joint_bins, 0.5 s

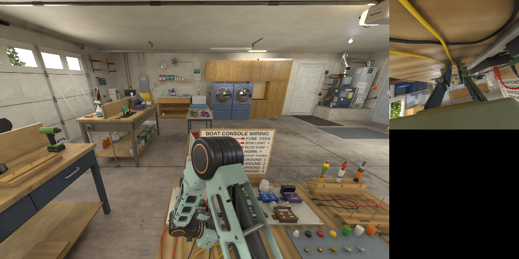R joints -17 44 15 122 -71 66 -14, 425 -16 22, 20 -77 -61, 97 25 0, 19. Torso joints 325. Base. Camera 13 136 683, 94 1 -34, 1 -100 0

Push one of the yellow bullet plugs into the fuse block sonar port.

128 128 128 128 128 128 127 0 128 128 128 128
